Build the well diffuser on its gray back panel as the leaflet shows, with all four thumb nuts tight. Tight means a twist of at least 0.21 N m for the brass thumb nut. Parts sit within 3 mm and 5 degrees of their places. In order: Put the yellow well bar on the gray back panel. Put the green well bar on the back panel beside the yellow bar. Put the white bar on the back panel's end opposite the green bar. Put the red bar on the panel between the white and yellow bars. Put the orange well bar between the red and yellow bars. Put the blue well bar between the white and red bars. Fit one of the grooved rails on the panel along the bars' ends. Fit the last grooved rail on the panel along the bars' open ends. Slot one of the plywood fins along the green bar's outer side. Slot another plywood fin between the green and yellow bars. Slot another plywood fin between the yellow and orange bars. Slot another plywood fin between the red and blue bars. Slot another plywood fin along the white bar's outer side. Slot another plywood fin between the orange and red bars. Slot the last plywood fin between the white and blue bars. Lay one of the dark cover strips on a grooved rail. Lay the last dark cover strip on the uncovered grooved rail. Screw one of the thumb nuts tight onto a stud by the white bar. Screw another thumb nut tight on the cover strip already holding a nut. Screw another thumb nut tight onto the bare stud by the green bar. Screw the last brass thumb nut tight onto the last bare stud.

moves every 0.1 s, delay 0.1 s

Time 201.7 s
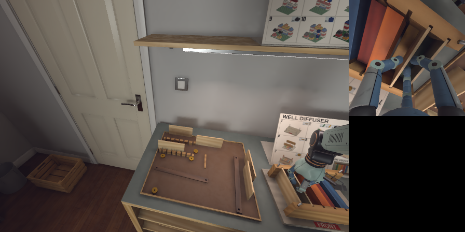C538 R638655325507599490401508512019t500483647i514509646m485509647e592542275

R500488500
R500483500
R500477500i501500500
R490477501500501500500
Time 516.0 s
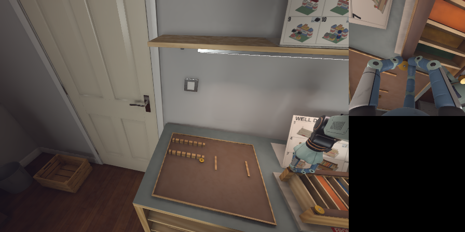C538 R641650342499600499467499406013t500481645i510505644m502512639e595549280

Rt501524486
Rt502524486i487492491m492474496
Rt501519490i490494494m494480498
R495498505t500507497i497498498m499494499
R495497505500496501500t500499500i501501500m499501500
R495497504500480501500t500497500i502501500m497501500
R496497503501463500500t500494500i503502500m494501501
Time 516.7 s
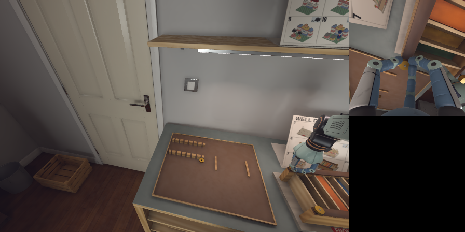C538 R641650342499600499473498404017t500480645i514507645m503515639e595549280

R497499502501455500500t500493500i506504500m484502505
R498499502500453501500t500493501i508504501m476499507
R499500501500452501500t500498501i508504501m474499507
R500501501500452501500t500501501i504503501m477499506
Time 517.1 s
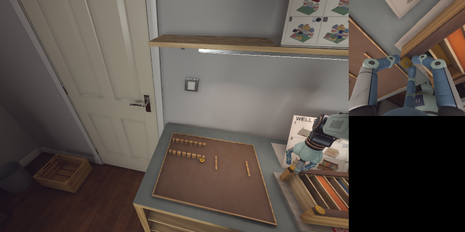C538 R641649343499600498539499408032t500472646i520512645m486516644e595549280

R500500500500454500500i501501501m491498502
R500500500500455500500m501498500
R500500500500454501500m506498499
R500500500500457501500
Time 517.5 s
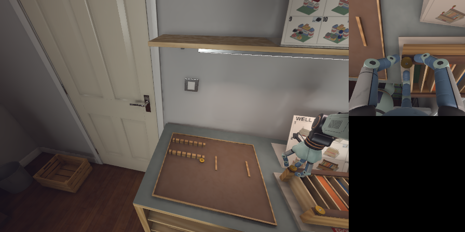C538 R641649343499600498593500464038t500474647i523513647m475514647e595549280

R500500500500473500500m503499500
R500500500500491500500
hold
hold
